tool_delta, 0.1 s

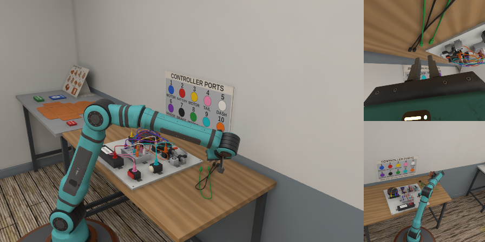R 167 618 1204, -16 68 72, -98 0 -21, 19. Base. Camera 725, 1 33 94, 100 -3 0

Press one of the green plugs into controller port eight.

R513491517504497502500 B500500500
